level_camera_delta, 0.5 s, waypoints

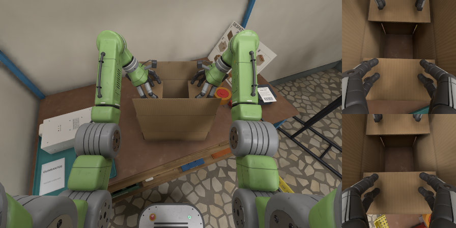R 116 516 478, -47 88 0, -1 0 100, 89, tips 18 -53 147, 18 53 146, -18 53 147, -18 -54 146. L -71 513 477, 47 88 0, 0 0 -100, 90, tips 18 53 146, 18 -53 147, -18 -53 146, -18 53 147. Base. Head 0 55. Camera 790, 0 82 57, 100 0 0

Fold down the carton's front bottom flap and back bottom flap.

R481403537516504495501t500500500i500500501m500500500r500500500 L511391482516505481499t501500501i500500500m500500500r500500500
